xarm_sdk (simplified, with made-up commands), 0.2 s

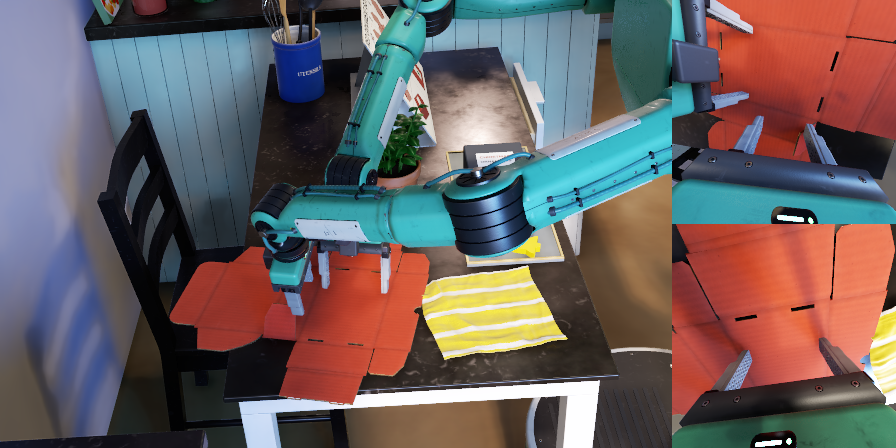R 631 74 16, 3 16 -99, -98 21 0, 100. L 718 164 72, -5 -26 -96, 20 94 -27, 60. Base. Camera 559 1400 1043, 6 -83 -56, -100 -2 -8
right.set_servo_cartesian([630.6, 73.9, 16.1, -180.0, 9.4, -101.9])
right.set_gripper_position(771)
left.set_servo_cartesian([718.2, 163.8, 71.8, -164.5, 0.3, 168.1])
left.set_gripper_position(467)
base.move(0.0, 0.0, 0.0)

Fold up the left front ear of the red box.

right.set_servo_cartesian([629.6, 73.7, 5.2, -180.1, 9.4, -101.7])
right.set_gripper_position(773)
left.set_servo_cartesian([692.5, 203.8, 83.5, -167.4, 0.0, 168.2])
